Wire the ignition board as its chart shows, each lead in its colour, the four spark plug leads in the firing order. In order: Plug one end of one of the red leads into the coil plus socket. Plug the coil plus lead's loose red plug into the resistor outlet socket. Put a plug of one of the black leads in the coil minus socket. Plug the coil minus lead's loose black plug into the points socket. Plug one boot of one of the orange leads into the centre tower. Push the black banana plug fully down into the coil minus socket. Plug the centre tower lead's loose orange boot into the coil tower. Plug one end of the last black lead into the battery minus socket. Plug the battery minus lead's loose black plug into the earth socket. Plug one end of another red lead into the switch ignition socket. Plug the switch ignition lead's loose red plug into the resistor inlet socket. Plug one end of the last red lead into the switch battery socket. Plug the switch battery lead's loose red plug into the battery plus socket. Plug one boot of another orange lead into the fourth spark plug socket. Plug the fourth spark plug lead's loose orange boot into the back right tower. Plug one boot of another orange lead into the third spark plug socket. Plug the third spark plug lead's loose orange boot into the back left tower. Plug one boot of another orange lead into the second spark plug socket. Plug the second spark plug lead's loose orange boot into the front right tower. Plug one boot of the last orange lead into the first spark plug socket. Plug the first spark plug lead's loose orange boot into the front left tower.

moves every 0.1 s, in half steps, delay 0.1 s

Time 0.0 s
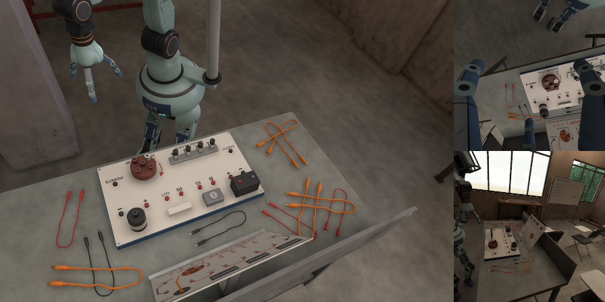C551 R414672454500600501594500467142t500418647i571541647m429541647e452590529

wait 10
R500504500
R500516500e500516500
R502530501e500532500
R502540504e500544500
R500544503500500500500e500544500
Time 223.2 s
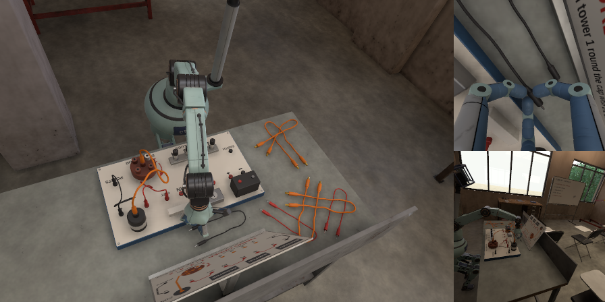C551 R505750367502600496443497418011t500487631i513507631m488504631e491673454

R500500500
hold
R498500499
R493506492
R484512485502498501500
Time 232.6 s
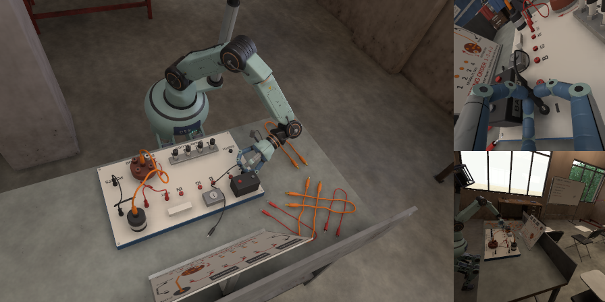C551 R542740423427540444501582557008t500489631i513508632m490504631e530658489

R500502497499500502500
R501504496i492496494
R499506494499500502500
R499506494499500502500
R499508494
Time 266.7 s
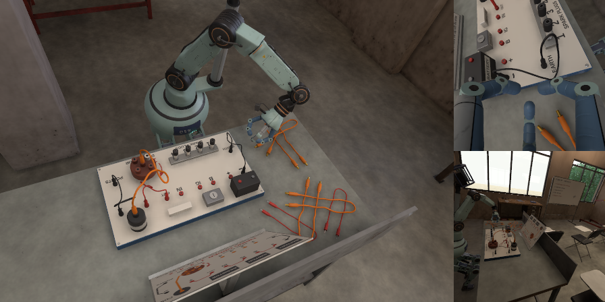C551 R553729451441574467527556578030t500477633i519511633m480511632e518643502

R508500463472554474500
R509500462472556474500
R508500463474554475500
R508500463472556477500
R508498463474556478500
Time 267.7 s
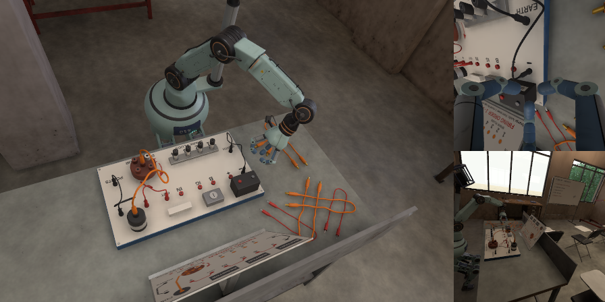C551 R558729431452586485586544475030t500477633i519511633m480511632e521651490

R506500462476558479500
R508498463478554483500
R504500478487534490500
hold
R500500500498502499500
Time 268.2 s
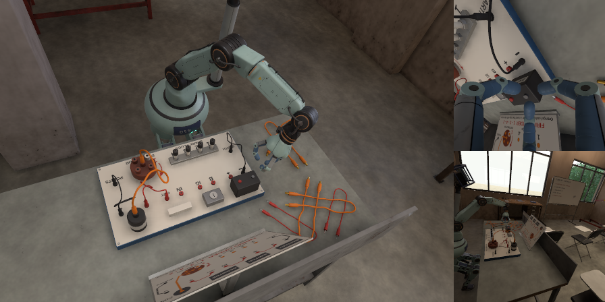C551 R559729423459590490571525434030t500477633i519511633m480511632e522655485

hold
hold
R503500482492524491500
R505500466482550484500
R507500460479562482500
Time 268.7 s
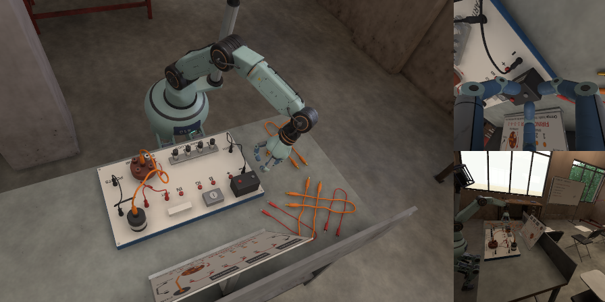C551 R560729420462592490562518424030t500477633i519511633m480511632e522655485

R509498462480562483500
R507498460480562483500
R508500459482562481500
R508500459483562482500
R507500460483562482500
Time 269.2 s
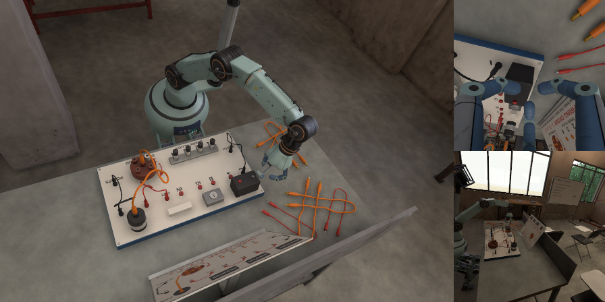C551 R563729409472596493509496400030t500477633i519511633m480511632e522661478

R507504460485564484500
R508508463488564483500
R508514463489564484500
R507518468491564486500
R506526469492564487500
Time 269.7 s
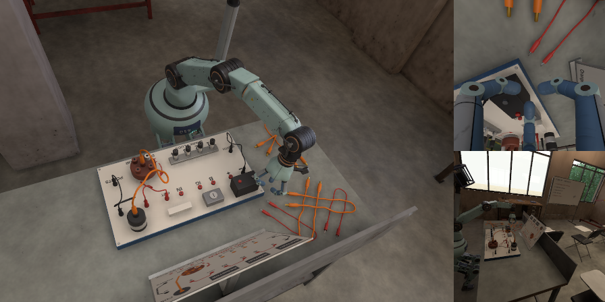C551 R565731399483598495449487415030t500477633i519511633m480511632e523669471

R504530471494564488500
R504534471495566486500
R506534472497566488500
R506534472498566489500
R506534472498564489500
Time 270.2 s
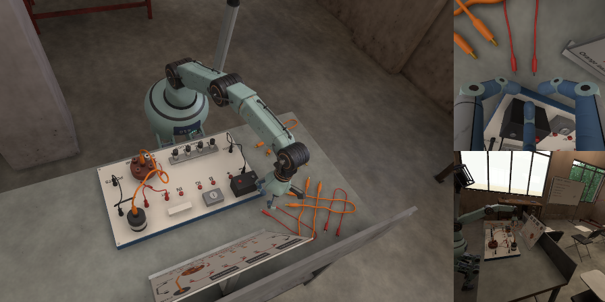C551 R567740391492600499408492463030t500477633i519511633m480511632e523679464

R505528476498556489500
R503522480499546492500
R502516487499532494500
R502512491500520497500
R501504496500510497500
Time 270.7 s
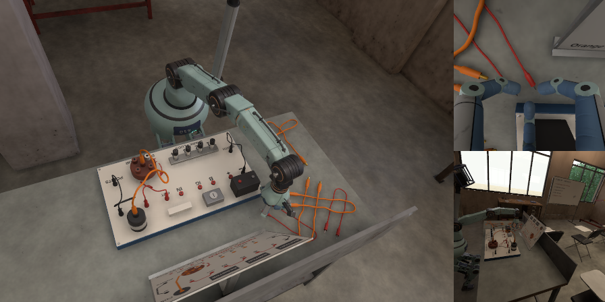C551 R568746386499600500400499506030t500477633i519511633m480511632e522688459

hold
hold
hold
R504518501500498500500
R508536503
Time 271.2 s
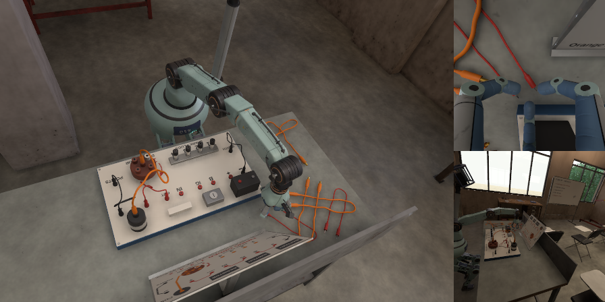C551 R568747385500600500400500508030t500477633i519511633m480511632e522688459

R509548504500498500500
R509548504
R506536502500498500500
R502520501t500501500m501500500
R500510500t500503499i497498499m503498499
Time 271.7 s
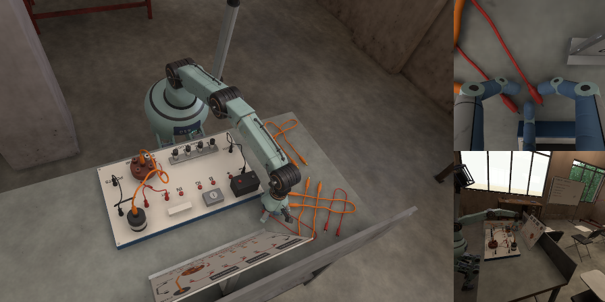C551 R570758386500600500400500506030t500477633i519511633m480511632e523690459

R500506500t500505500i496498500m504498500
R500504500i496498500m504498500
R500504500t500504501i496498501m503498501
Rt500503500i496498500m504498500
R500504500t500504500i496497500m504498500
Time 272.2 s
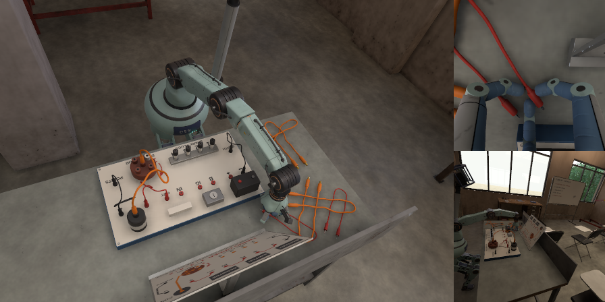C551 R570759386500600500400500506019t500483633i515509633m485509632e523690459

Rt500504500i500499500m500500501
Rt500499500i500499500m500499500
Rt500501499i496498498m504498498
Rt500503497i493496496m506496496
Rt500505497i492496496m507496496
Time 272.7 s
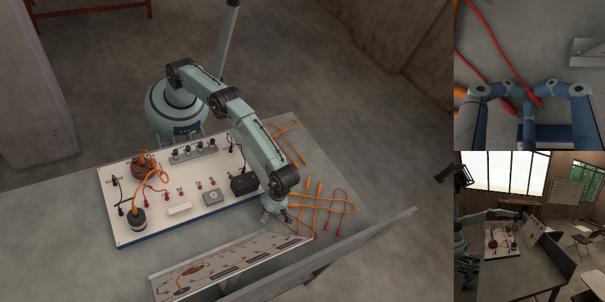C551 R570759386500600500400500506014t500485632i513508632m487507632e523690459

R500504500t500504498
hold
hold
R500500500
R500492500
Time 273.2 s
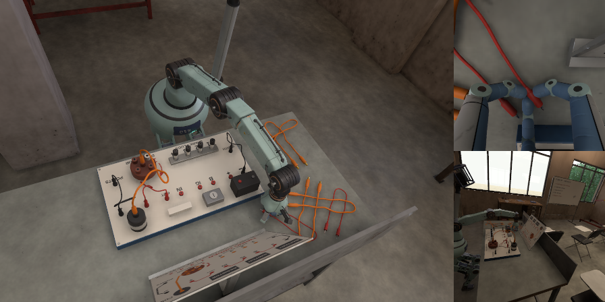C551 R570759386500600500400500506010t500487631i513507632m489504631e523690459

R500484500i493496496
R500480500
R500480500t500503499m505500498
R500478500
R500476503i492496496
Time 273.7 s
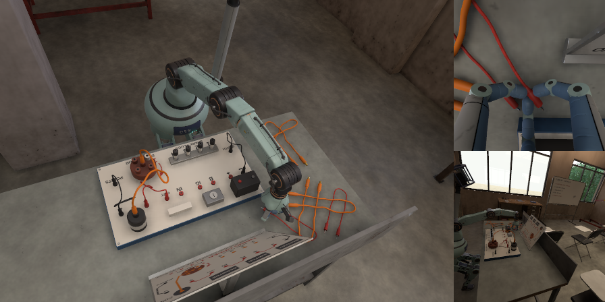C551 R570755386500600500400500506010t500488631i513507632m489504631e523689459

R502476501m506499498
R500480500
R498486499i492495495
R498492499
R500498500
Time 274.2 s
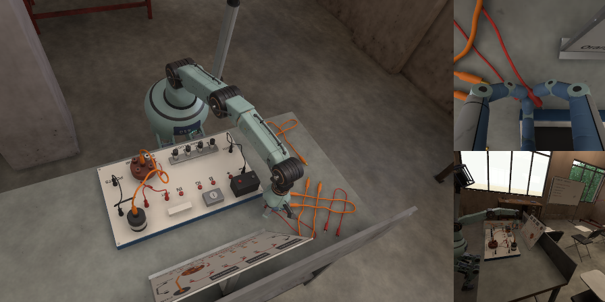C551 R570750386500600500400500506009t500488631i513507633m489503631e523689459

hold
hold
R497486500501496496500t500505497i488494493m508498495
R494468501500492490500t500506496i487493491m510497493
R490444503502486481500
R488424503500480473500m509499494
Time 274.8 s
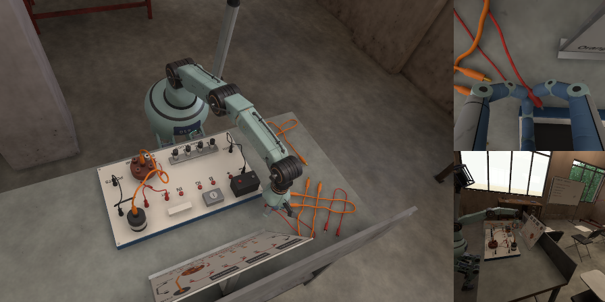C551 R570746386504600500400504503008t500489631i512507633m490502631e521685460

R483402502499474464500m509500495
R480386503496470459500m509501495
R478384503492472457500
R472388507488474456500
R459406512487478458500
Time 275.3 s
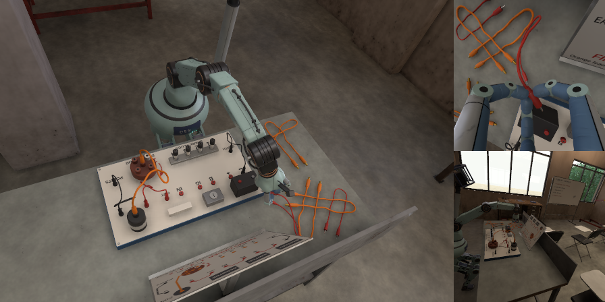C551 R566719387537593502409536479007t500490630i512508633m490501630e508666465

R441426516489484462500i489491491m509502495
R420452520492492464500
R404476528495500466500
R390492533494508468500
R384500535492514471500
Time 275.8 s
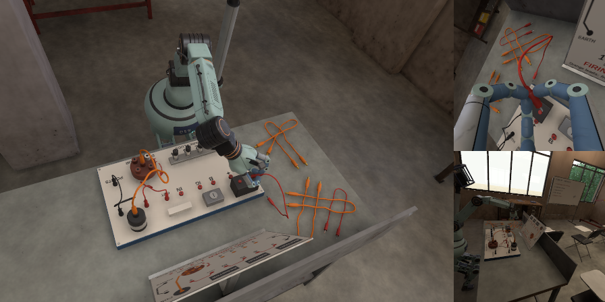C551 R549701392568574499431563465007t500490630i512508633m490501630e491647478

R384508535489520474500i489490491m510503496
R391516536486524475500
R406534532488526476500
R425554526488526479500
R447580518490524483500
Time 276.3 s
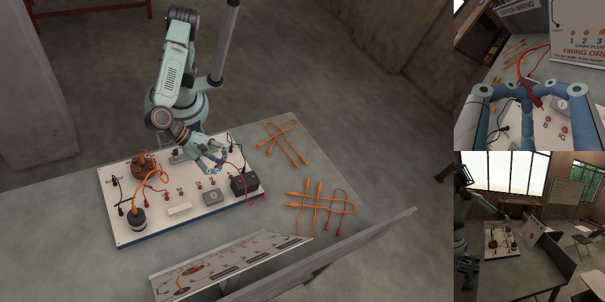C551 R519704401582552476443576470007t500490630i513507633m491501631e481636494

R465600514494522485500
R478608509496520489500
R485604506496518492500
R491588506498514496500
R495566504498510499500
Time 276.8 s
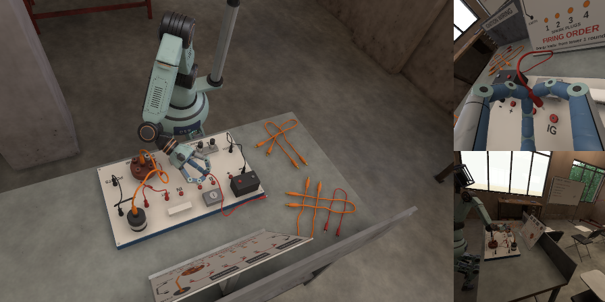C551 R510729404581538456448582476007t500490630i513507633m491501631e477640486

R499542502
R500522500t500504497m510504495
R500508500
hold
hold
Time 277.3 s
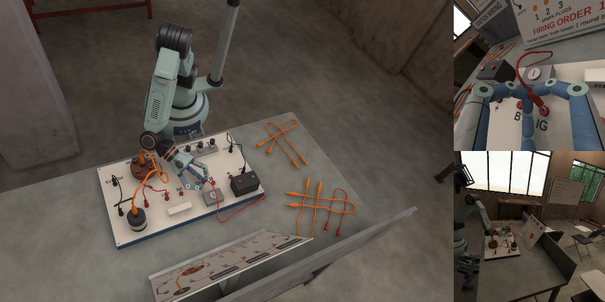C551 R509740404579537452448582478007t500490630i514506633m491502631e476644479

hold
R500500500501500496500
R502502501504502491500
R500504503506502489500
R502504504503500490500
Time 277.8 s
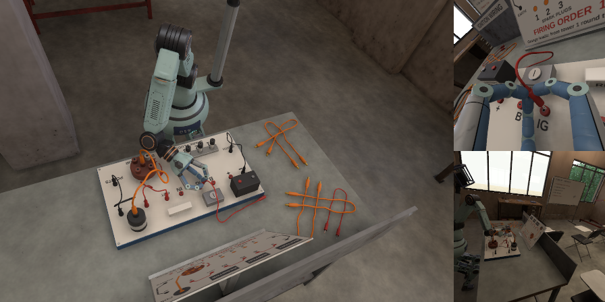C551 R509740404580536452450584479007t500490630i514506633m491502631e475645478

R503508502
R504508501t500504498i486492490m509503496
R504508501501500498500
R503508500
hold
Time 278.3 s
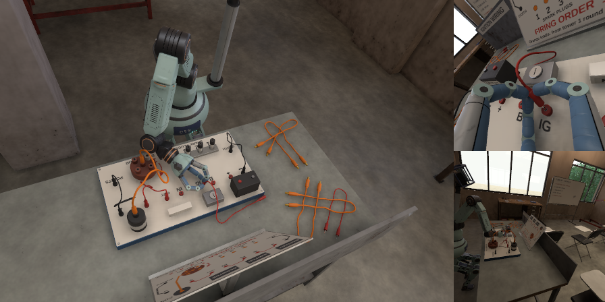C551 R510741405582532452454587480007t500490631i514506633m492502631e475647476

hold
hold
hold
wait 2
R495502504i486493490m507504496
R491500506t500503498i487494492m506505498
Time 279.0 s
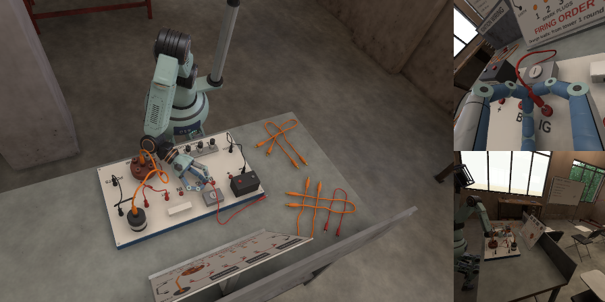C551 R510742405582532452455587481007t500490631i514506633m492502631e475647476

R489500504t500502498i488495492m505505498
R489502504m505504498
R488502506t500502499m505503498
R488502506i489496493m505503498
R488502506t500504498i489496494m506499496
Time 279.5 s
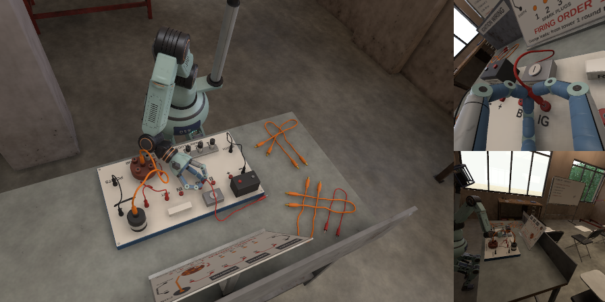C551 R508741406582532452455587480009t500489631i514505633m491504632e474647476

R491502506502500504500
R495502504511498518500
R498500503520498533500
R498500503521500536500i489496494m506500496
R497500500514502528500
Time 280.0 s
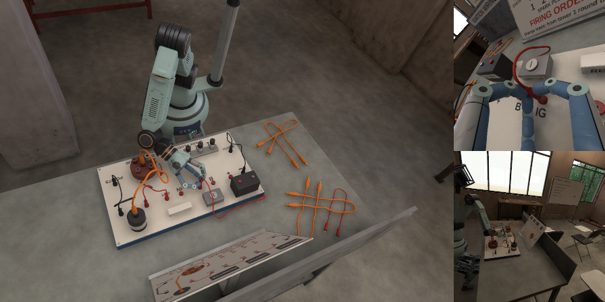C551 R506742407577546456444582486009t500488632i515506634m490502632e476643481

R496500499509502514500
hold
hold
hold
R502502501
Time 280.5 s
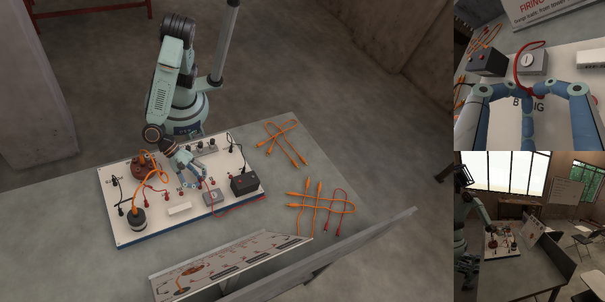C551 R505742407570559459434575493009t500489632i515506634m491502631e478640486

Rt500507495i484493489m510498493
R502506501t500512492i478490483m515495487
R502508501t500513491i476489481m517494486
R502508501m516496488
R502508501m516497489
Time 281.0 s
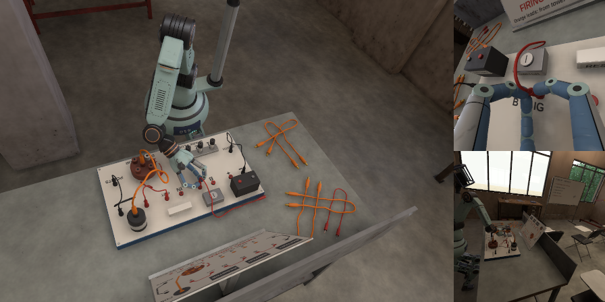C551 R506743407570559459434574493007t500490631i515507634m492500630e478640486

R502510501i477488481
R502512501500500500500
R502514501
R502516501
R502518501
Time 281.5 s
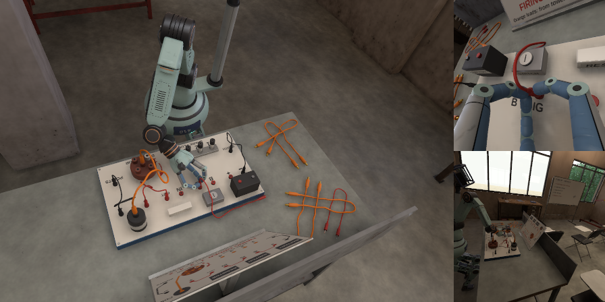C551 R506744407570558459433574492007t500490631i515506634m492499630e478640485

R500516500
R499512502t500512491m516499489
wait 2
Rt500511492i478490484m514501491
R499508502t500508495i483493489m508499494
R499506502t500503498i494497497m504500498
R500502500t500499500i501500500m499500500
R500500500t500497500i503502500m497502500
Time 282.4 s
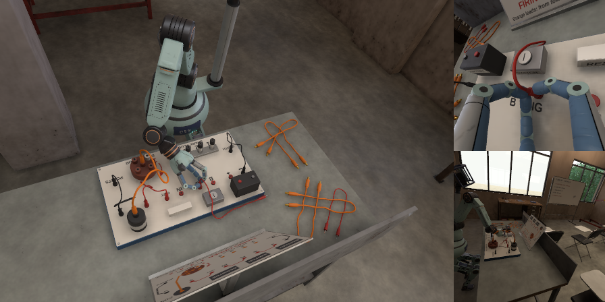C551 R506745407570559459433574492008t500489631i515505634m492498630e478641485

R500498500t500500499i500501500m499501500
R500496500t500498500i501501500m498501500
R499494502t500494500i504503499m493505500
R494492505t500490501i506506499m490509502
R487488508t500495501i502504499m493508502
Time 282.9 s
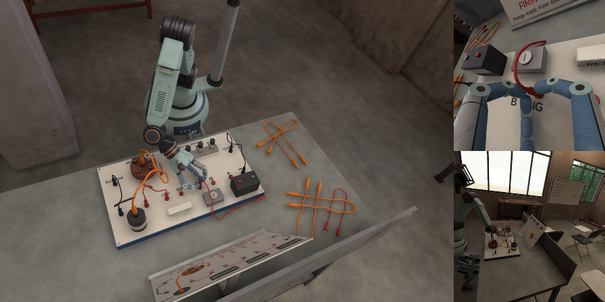C551 R505744407570559459434574493015t500485631i518507634m489501630e478640485

R480476510t500496501m495507502
R478464513500498500500t500495501i501502500m495506501
R476454515498496503500
R478444513492492507500t500496500i503502500m496503500
R483438510485484514500t500493499i506504499m494504500
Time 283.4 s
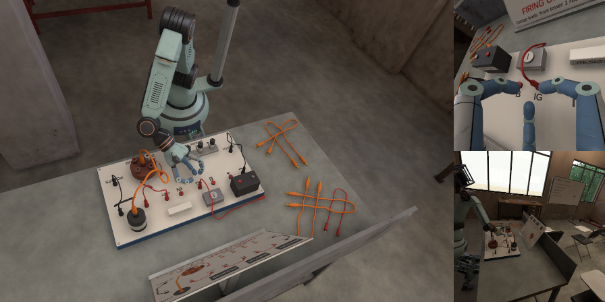C551 R500736410570559460433574491033t500475633i522512633m479512632e478637492

R492436507478474519500t500496499i504502499m496502500
R502438501472466527500t500493505i510506509m489506509
R511444498468460533500t500494505i506504506m494504506
R524454495466454532500t500488513i510506512m490506512
R533464490467450530500t500494507i504502504m496502504
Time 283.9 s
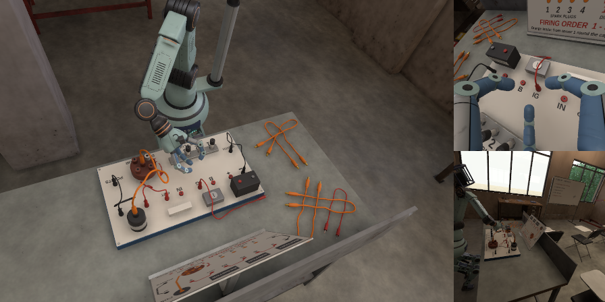C551 R499720412567565464426553458055t500466636i531518639m468518639e481632503

R544478488470448530500t500493507i506503506m494503506
R552490487474446528500
R558496486475444526500
R559498484474444525500t500498500
R561498486474444525500t500499500
